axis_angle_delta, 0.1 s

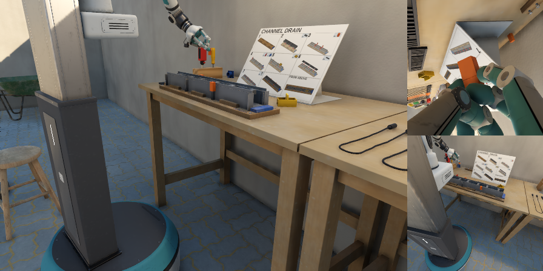R 681 56 1053, 34 -66 -67, 49 -48 72, 18, tips 0 29 98, 14 -2 148, 6 -9 116, -6 -10 115, -18 -4 150. Base. Camera -381 -1037 1100, 64 69 -34, 73 -68 -1

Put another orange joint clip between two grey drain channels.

position: -0.2 -0.2 0.1; rotation: 0.83 -0.41 0.37 0.1; gripper: 1.8; thumb: 0.0 -0.1 0.2; index: -0.8 0.0 -0.3; middle: -0.9 -0.1 -0.8; ring: 0.9 -0.1 -0.8; little: 0.7 0.1 -0.3
base: 0.3 0.2 0.0
